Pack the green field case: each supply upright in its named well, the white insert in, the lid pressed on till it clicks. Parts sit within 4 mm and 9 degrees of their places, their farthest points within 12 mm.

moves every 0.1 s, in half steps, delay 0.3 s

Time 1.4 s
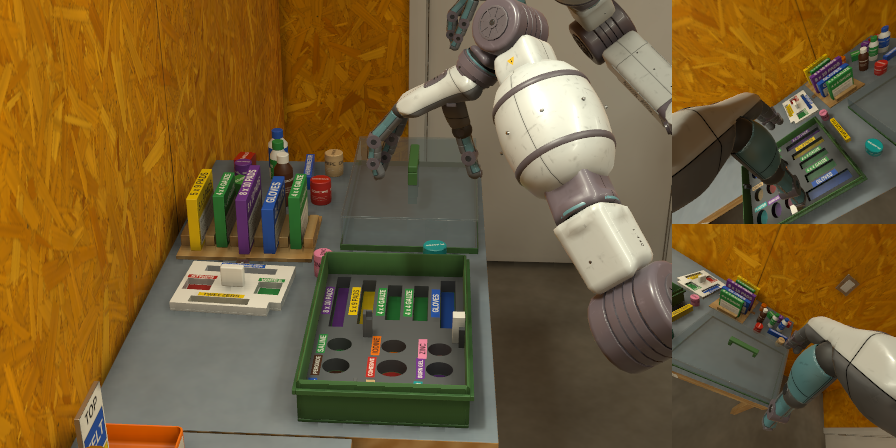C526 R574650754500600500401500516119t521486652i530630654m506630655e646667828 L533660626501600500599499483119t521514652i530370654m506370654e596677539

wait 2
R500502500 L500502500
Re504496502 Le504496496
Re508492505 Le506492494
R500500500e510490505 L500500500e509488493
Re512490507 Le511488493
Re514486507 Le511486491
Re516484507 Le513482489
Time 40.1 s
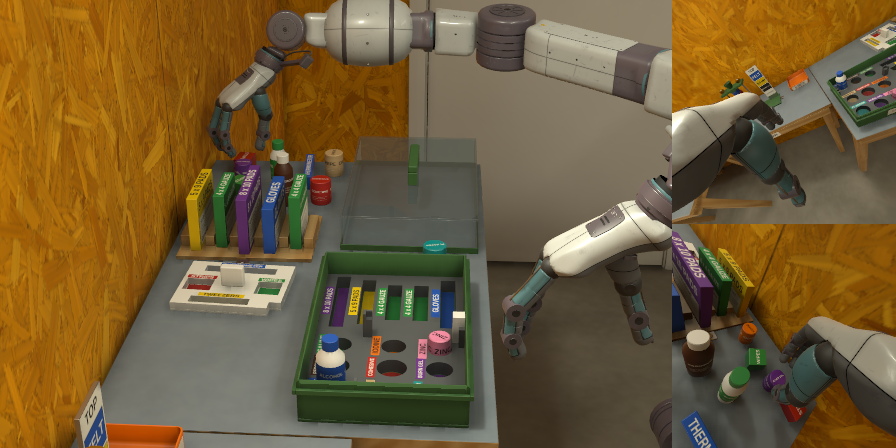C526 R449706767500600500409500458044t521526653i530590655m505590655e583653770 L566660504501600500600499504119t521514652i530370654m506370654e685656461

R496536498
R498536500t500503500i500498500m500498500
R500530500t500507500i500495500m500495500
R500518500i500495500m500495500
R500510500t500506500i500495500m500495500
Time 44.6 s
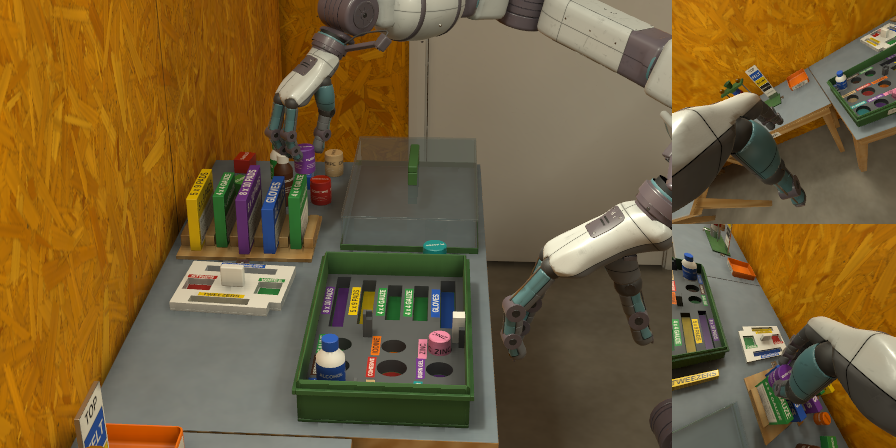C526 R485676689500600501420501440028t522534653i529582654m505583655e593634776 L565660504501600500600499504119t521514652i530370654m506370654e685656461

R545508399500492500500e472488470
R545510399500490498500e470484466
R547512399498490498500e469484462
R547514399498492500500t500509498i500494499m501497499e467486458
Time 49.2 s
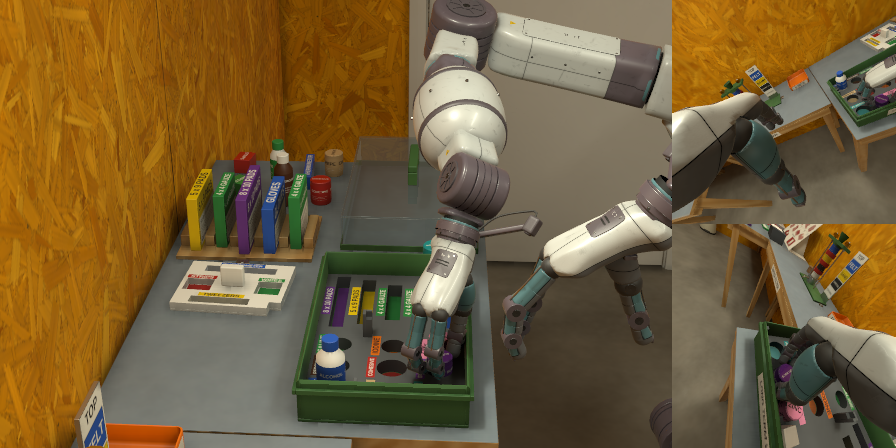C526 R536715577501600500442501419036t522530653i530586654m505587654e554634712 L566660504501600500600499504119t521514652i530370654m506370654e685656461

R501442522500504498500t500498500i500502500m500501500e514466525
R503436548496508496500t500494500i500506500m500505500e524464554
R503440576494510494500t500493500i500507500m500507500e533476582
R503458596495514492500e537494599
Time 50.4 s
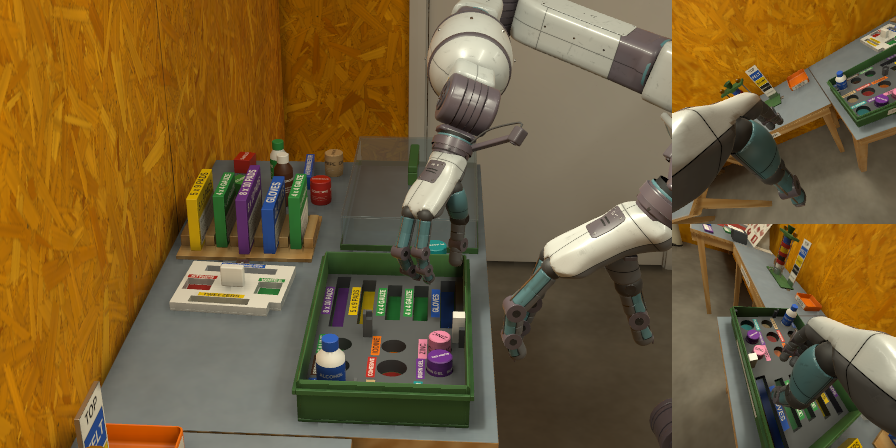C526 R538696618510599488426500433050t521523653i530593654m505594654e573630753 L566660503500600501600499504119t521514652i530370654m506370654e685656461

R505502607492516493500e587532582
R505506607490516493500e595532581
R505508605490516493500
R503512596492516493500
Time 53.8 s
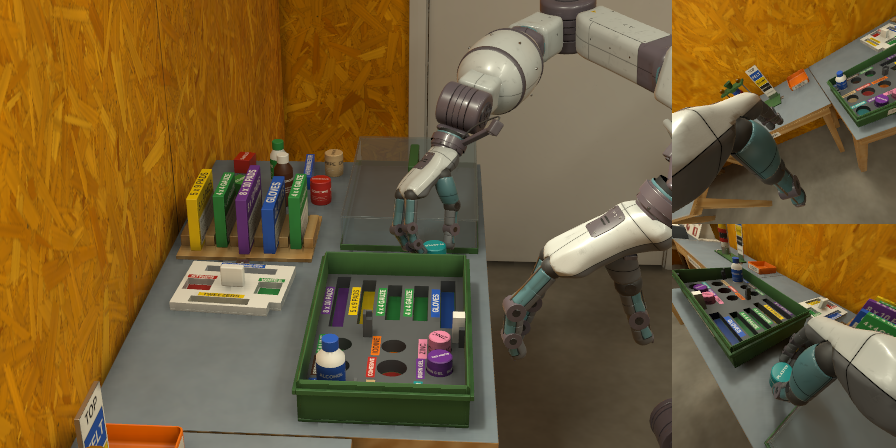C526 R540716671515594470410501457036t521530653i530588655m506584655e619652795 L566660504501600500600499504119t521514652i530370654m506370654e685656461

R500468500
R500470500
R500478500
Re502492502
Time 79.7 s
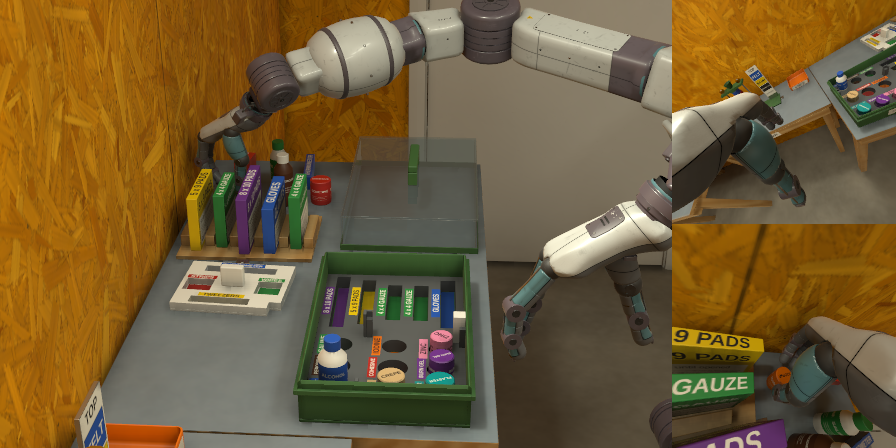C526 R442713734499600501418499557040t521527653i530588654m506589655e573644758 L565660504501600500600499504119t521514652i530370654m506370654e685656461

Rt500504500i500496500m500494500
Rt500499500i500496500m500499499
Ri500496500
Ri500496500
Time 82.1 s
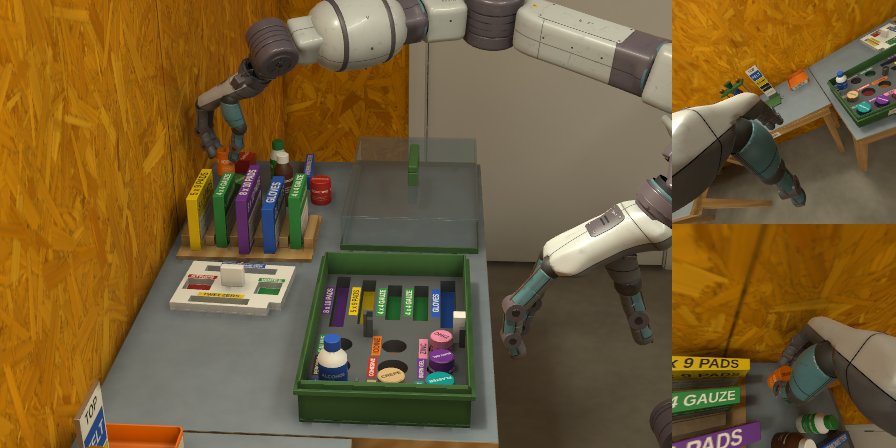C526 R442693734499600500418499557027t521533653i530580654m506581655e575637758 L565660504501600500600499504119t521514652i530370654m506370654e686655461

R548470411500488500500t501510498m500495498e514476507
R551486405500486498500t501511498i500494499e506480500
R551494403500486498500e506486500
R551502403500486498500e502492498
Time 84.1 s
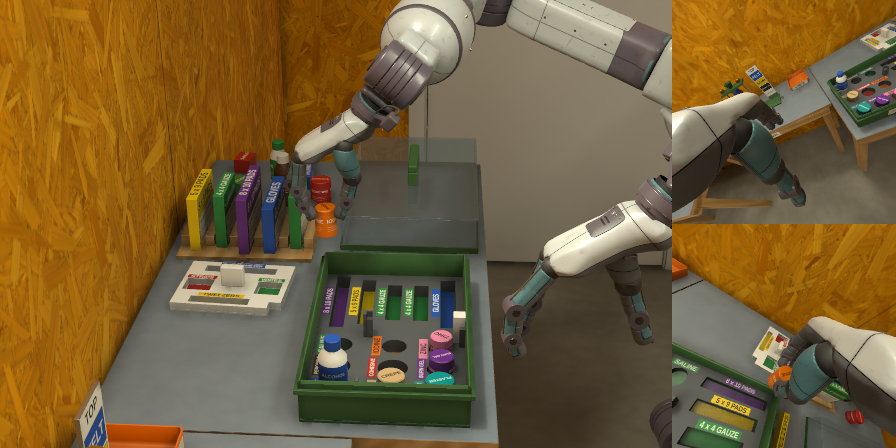C526 R495684637499600502401499514026t522533653i530579654m505581654e569620741 L566660504501600500600499504119t521514652i530370654m506370654e686656461

R551520405500486500500e476498440
R550524407500488500500e476500438
R548532411500488500500e474510434
R543538421498488500500e478512438
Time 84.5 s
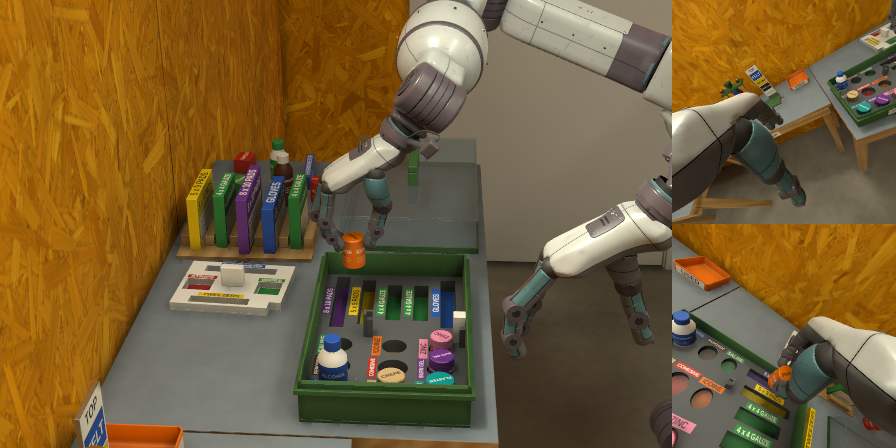C526 R506688617500600502400500503026t522533653i530579654m505581654e563619729 L566660504501600500600499504119t521514652i530370654m506370654e686656461

R537544432498490498500
R527546452500494498500
R516546469500496500500
R507538484
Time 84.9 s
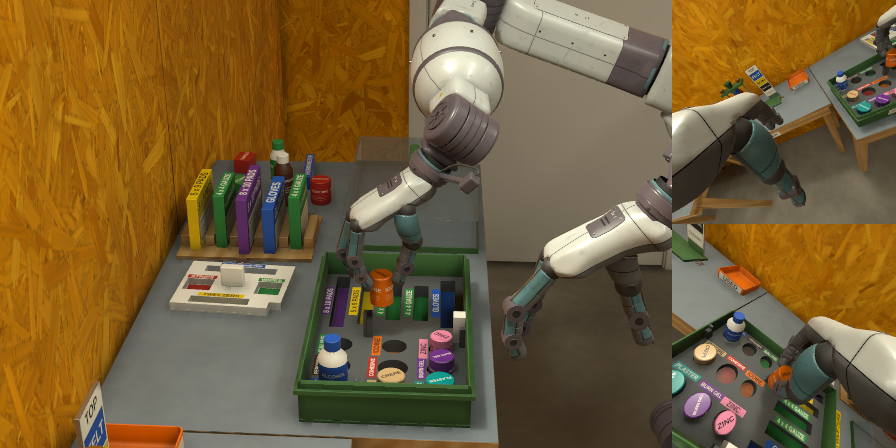C526 R516695599499600502400500494026t522533653i530579654m505581654e558620715 L566660503501600500600499504119t521514652i530370654m506370654e686656461

R505530492498498500500e495514492
R502520498e498504496
R502512500e500500500
Re500502502
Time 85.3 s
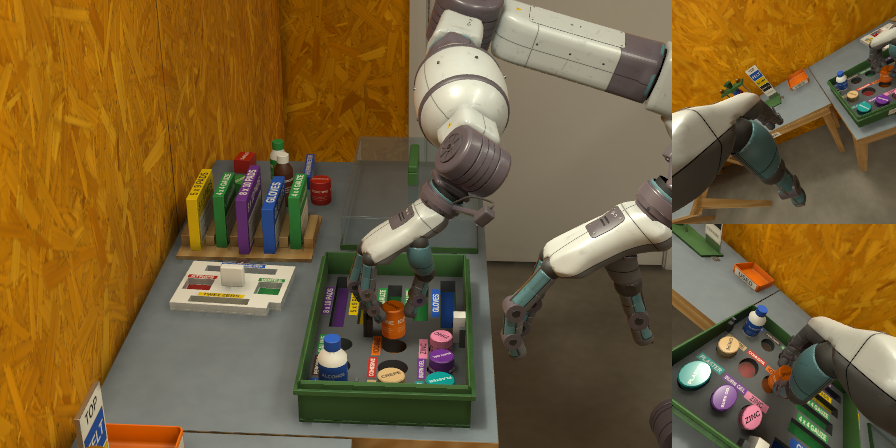C526 R519704593500600502400500492026t522533653i530579654m505581654e555625708 L565660503501600500600499504119t521514652i530370654m506370654e685656461

hold
R498500502t500510498i499494498m501494498
hold
hold
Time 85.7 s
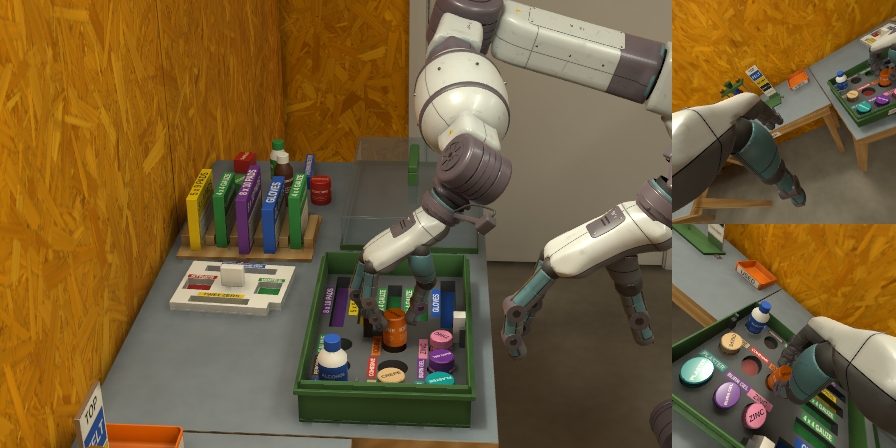C526 R520706592500600501400500491026t522533653i530579654m505581654e555626708 L566660503501600500600499504119t521514652i530370654m506370654e686656461

hold
R500504498
R500510498502500502500
R500512500
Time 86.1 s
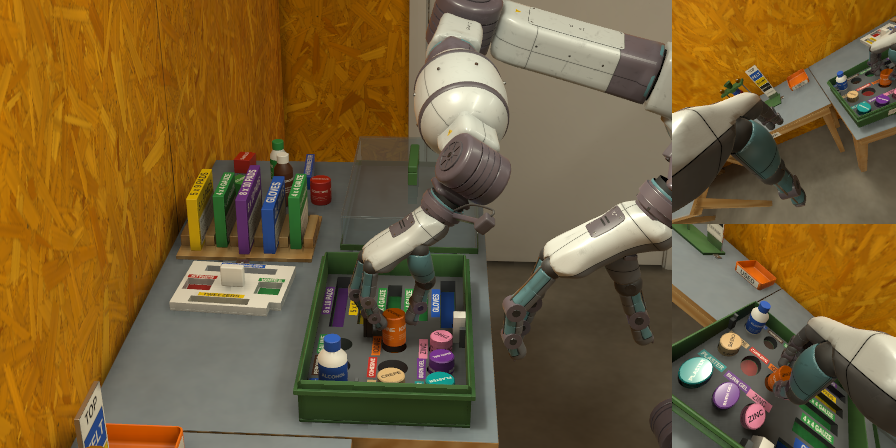C526 R519706593500600501400500491026t521533653i529579654m506580654e555626708 L566660504501600500600499504119t521514652i530370654m506370654e685656461

R500510500
R500512500
R500516500
R500518500
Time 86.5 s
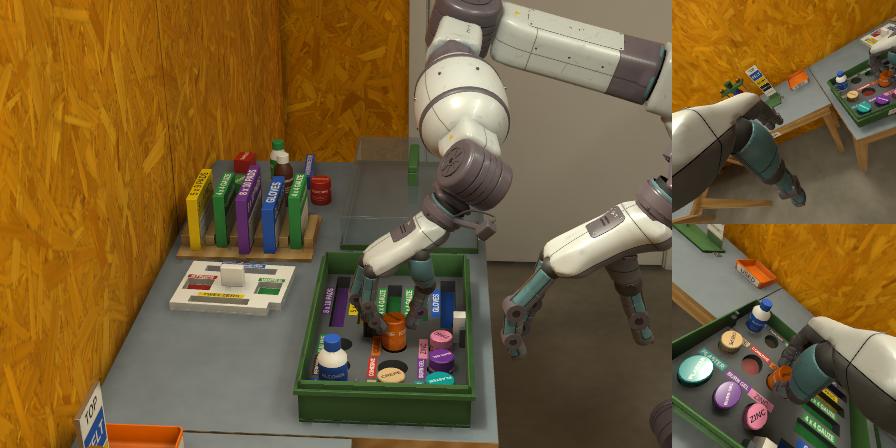C526 R519708593499600502400499491026t521533653i529579654m506580654e555627707 L566660503501600500600499504119t521514652i530370654m506370654e685656461

R500518500t500509498i500496499m500496498
R500516500t500503500i500499500m500499500
R500512500t500499500i500501500m500501500
R500508500
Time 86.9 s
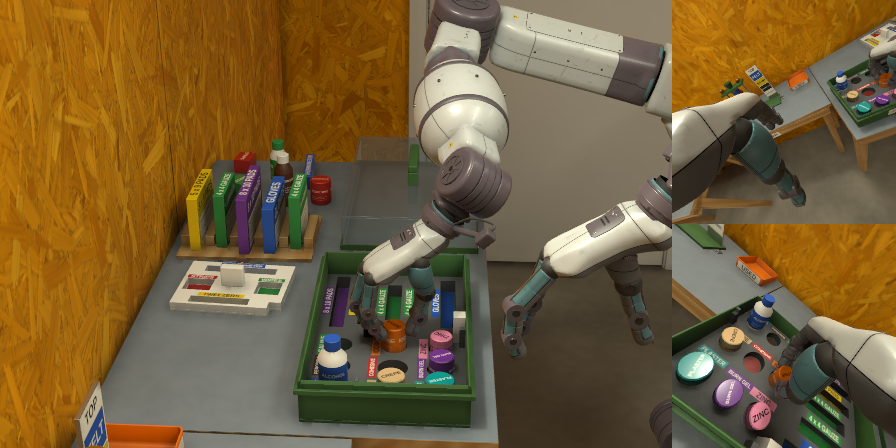C526 R519712592499600502400499491026t521533653i529579654m506580654e554629707 L566660504501600500600499504119t521514652i530370654m506370654e685656461

Rt500499500i500501500m500501500
Ri500501500m500501500
Rt500497500i500503500m500503500
Rt500495500i500507500m500506500
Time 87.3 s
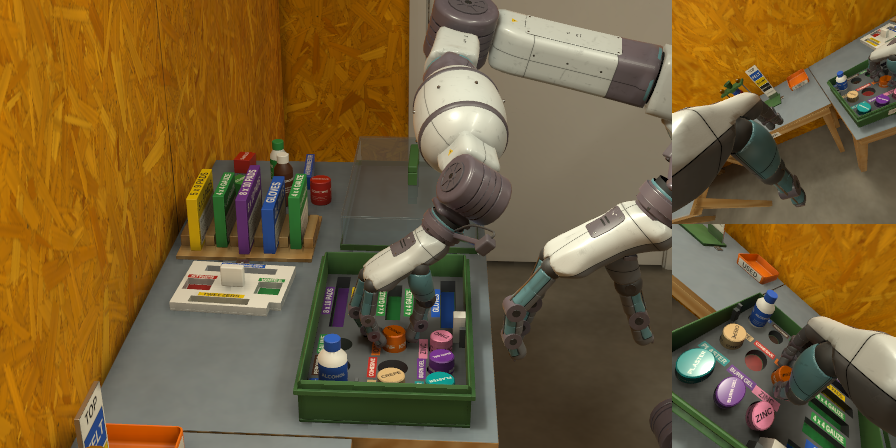C526 R519714592499600502400499491029t521531653i530580654m506582654e553631707 L566660504501600500600499504119t521514652i530370654m506370654e685656461

hold
Rt500499500
R500496500i500502500
R500486502
R500474504e506482506
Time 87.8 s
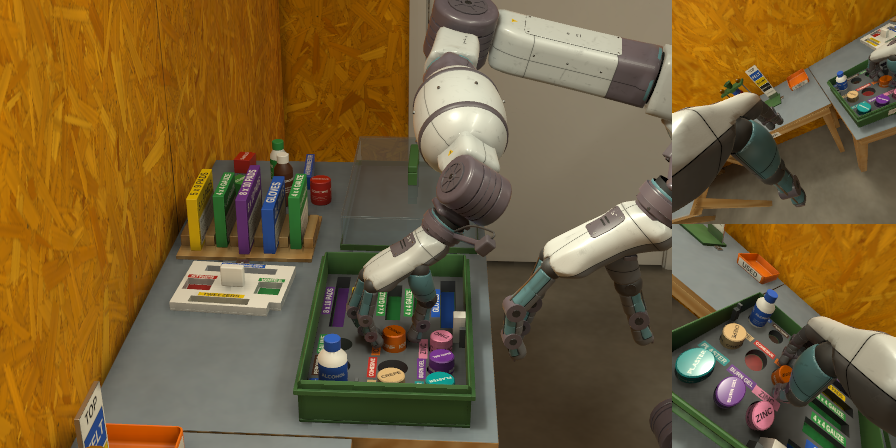C526 R519714592499600502400499491039t521527654i530586654m506587654e553631707 L566660504501600500600499504119t521514652i530370654m506370654e685656461

R497456512e511470519
R492440526t500503500i500499500m500498500e516464529
R485434549t500506500i500496500m500495500e522466556
R475436572498498500500e529474576
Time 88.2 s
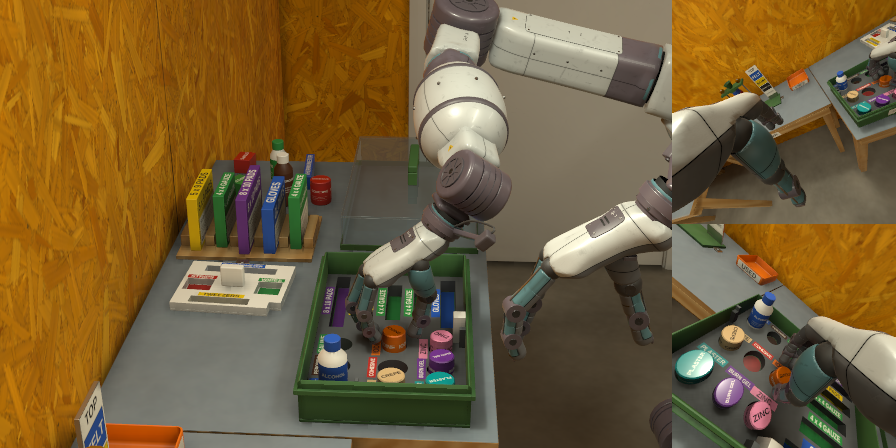C526 R519711593499600502400499491040t521527653i530588654m506588654e554629707 L565660504501600500600499504119t521514652i530370654m506370654e685656461

R470450588i500496500e532486588
R469466598t500503499i500499500e534496589
R469478600t500507498i500497499m500498499e536502589
R467486602t500499500i500499500m500499500e538508587
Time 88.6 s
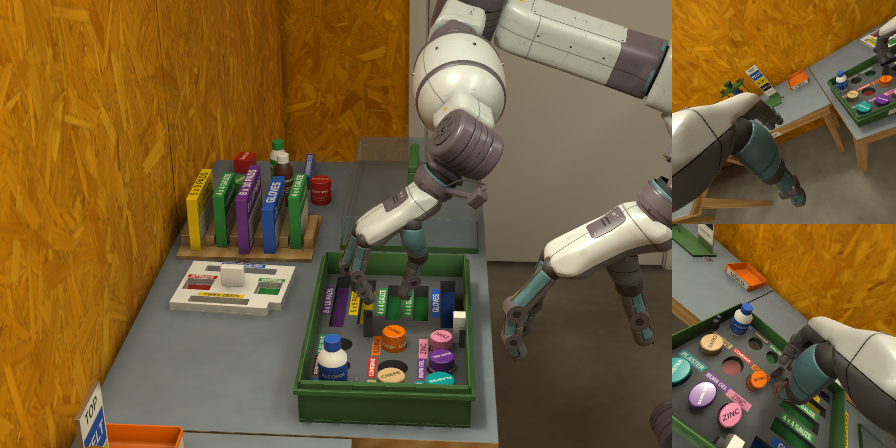C526 R516698603499600502400499491032t521532654i530585654m506584655e559622718 L566660503501600501600499504119t521514652i530370654m506370654e686656461

R467488602500498498500e540512585
R467492602t500496501m500501501e543512581
R465492604m500501500e545512577
R467494604e545514571
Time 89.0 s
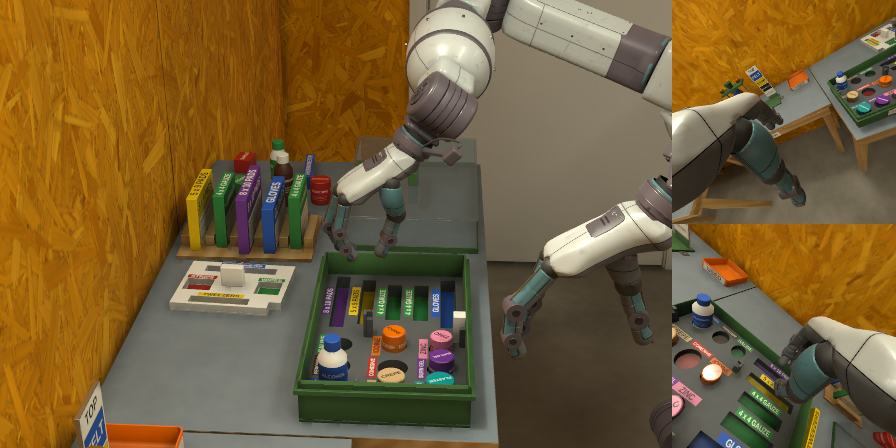C526 R509692624499600501400499490025t522537652i530582654m506582654e566622738 L566660504501600501600499504119t521514652i530370654m506370654e686656461

R467492602500498500500e547516569
R467490602e546518563
R467490602e546516559
R467492602e545516553
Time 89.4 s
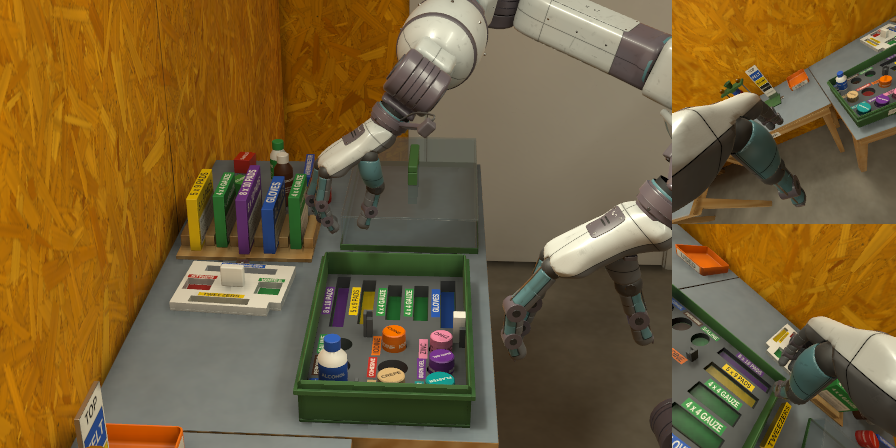C526 R502691643500600501401500490029t521533653i530583654m506583655e576625755 L566660504501600501600499504119t521514652i530370654m506370654e686656461

R467494602e545514549
R467492604500498500500e543516545
R467490602e541514541
R467492604e536516534
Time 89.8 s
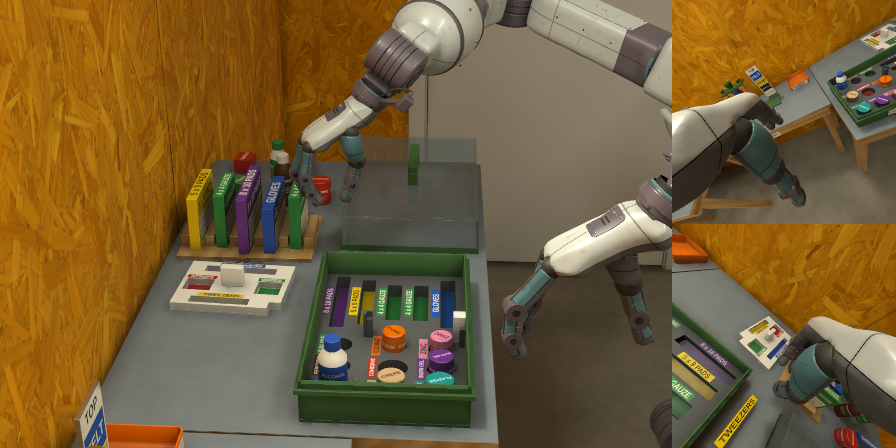C526 R494689668500600501401500488029t521533653i530583654m506583654e586629768 L566660504501600501600499504119t521514652i530370654m506370654e686656461

R467492602e536514533
R467492602e534516530
R467492602500498500500e528512524
R467492602
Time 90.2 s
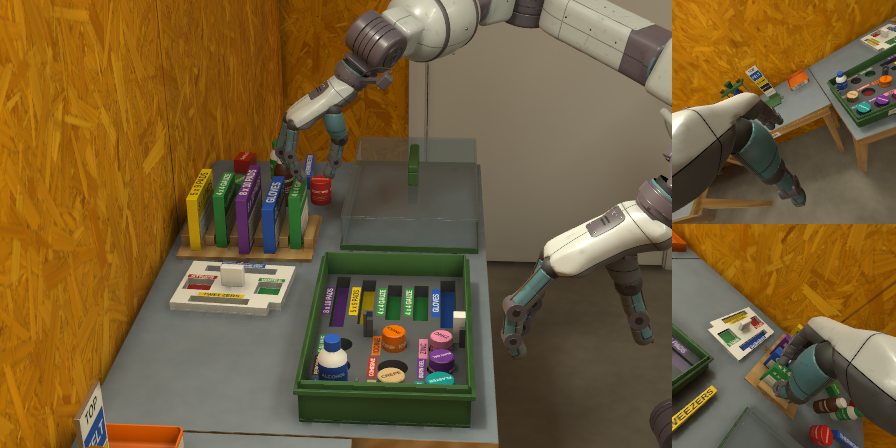C526 R487687690500600501401500487029t521533653i530583654m506583654e595632777 L566660504501600501600499504119t521514652i530370654m506370654e686656461

R467494602
R467498602
R470504594e513510511
R474508580e508506507
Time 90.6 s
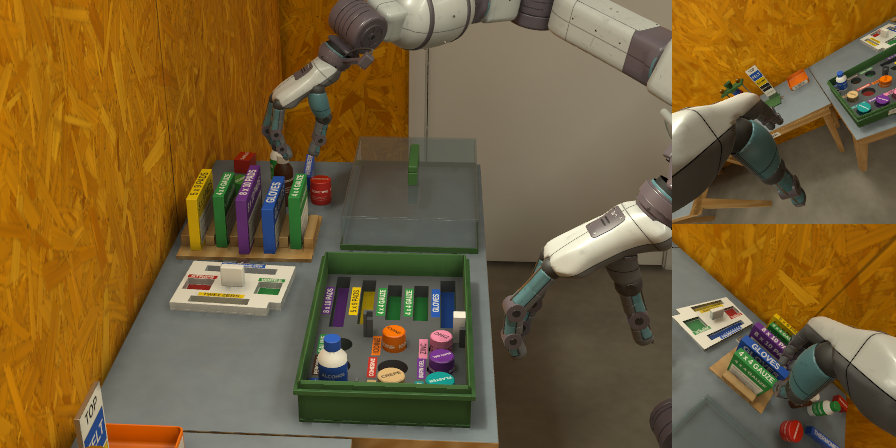C526 R481685710500600500401500486029t521533653i530583654m506583654e601635782 L566660504501600500600499504119t521514652i530370654m506370654e686656461

R480512561e504508504
R487520543500498500500e504510504
R493520522
R495520510
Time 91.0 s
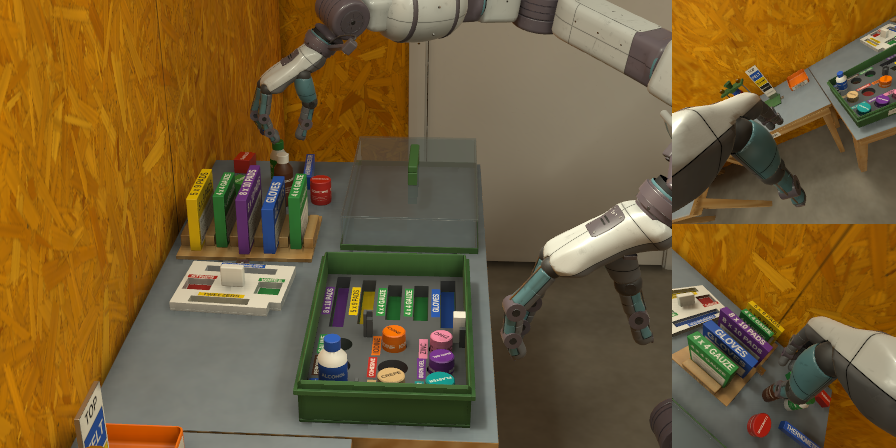C526 R473685732500600500401500486029t521533653i530583654m506583654e603638785 L565660504501600500600499504119t521514652i530370654m506370654e686656461

R498512500
R500506500
hold
hold
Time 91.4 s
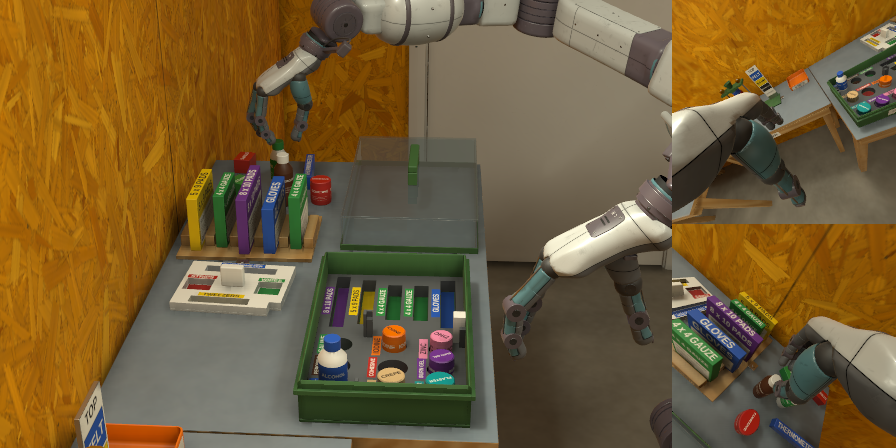C526 R471690739500600500401500485029t521533653i530583654m506583654e604640785 L566660504501600500600499504119t521514652i530370654m506370654e686655461

R500502498
R500514498
R500526498502502502500
R500534498
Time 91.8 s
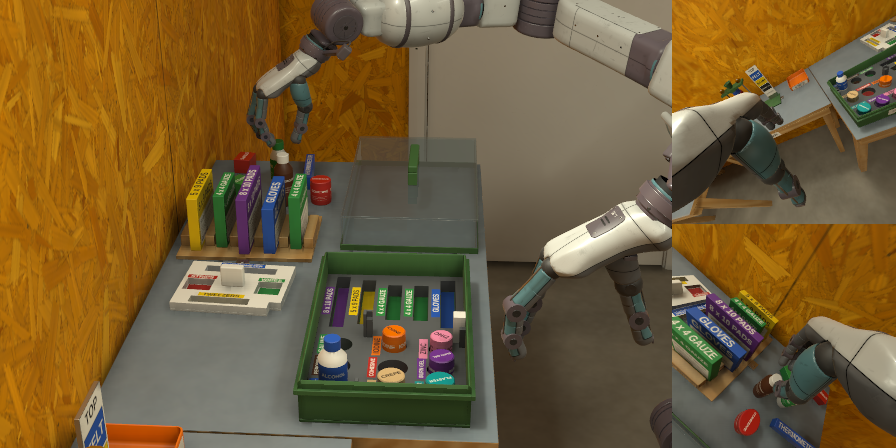C526 R471690739500600500401500485029t521533653i530583654m506583654e604640785 L566660504501600500600499504119t521514652i530370654m506370654e686655461

R500536498t500502500m500499500
R500530500t500505500i500496500m500495500
R500522500t500505500
R500510500t500505500i500496500m500495500
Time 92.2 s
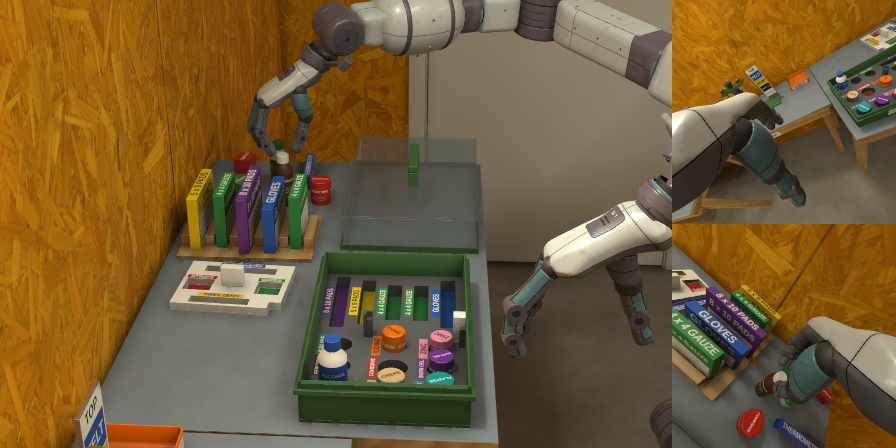C526 R471695738499600501401499486029t521533653i530583654m506583654e604642786 L566660504501600500600499504119t521514652i530370654m506370654e686655461

Rt500504500i500496500m500495500
Rt500504500i500496500m500495500
Rt500499500i500496500m500501500
Ri500496500m500501499
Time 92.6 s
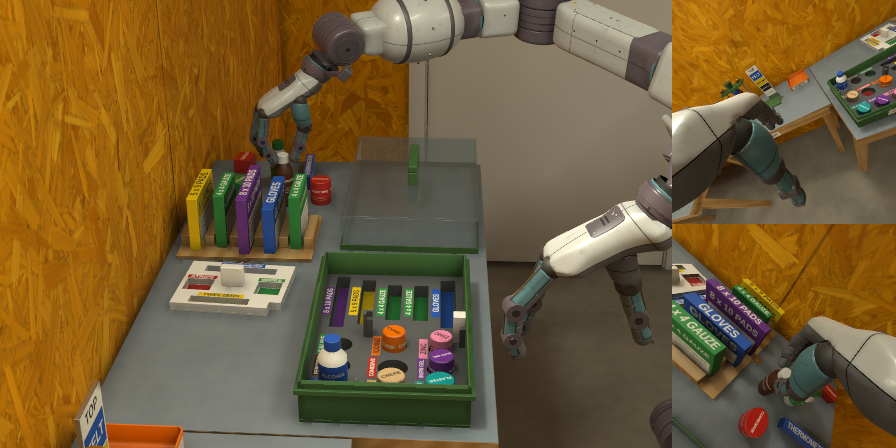C526 R471700738499600501401499486019t522538653i530578654m506578654e604644786 L566660504501600500600499504119t521514652i530370654m506370654e686655461

Ri500496500
Rt500505499i500500499m500498500
Rt500509498i500499499m500496500
R500496500i500499499
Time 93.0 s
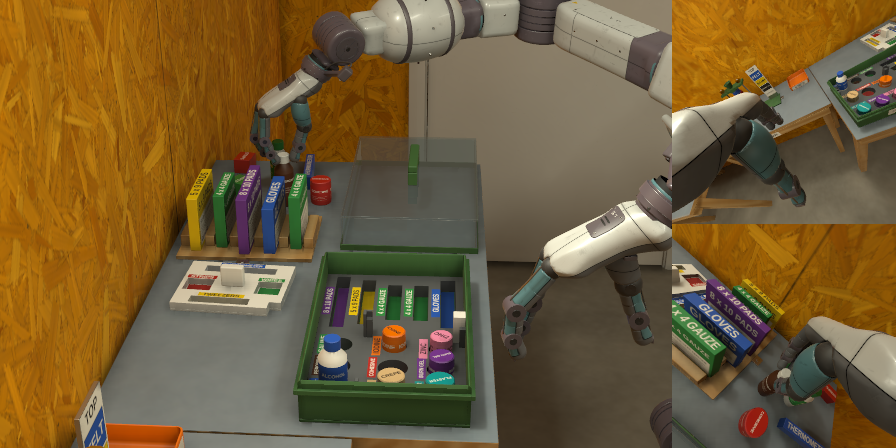C526 R471700738499600501401499486018t522537654i530574655m506578654e604644786 L566660504501600500600499504119t521514652i530370654m506370654e686655461

R500490500i500497499m500497499
R500480500t500508498i500496499m500496498
R500474500t500509498i500495499m501495498e498486498 Le500500502
R500474500
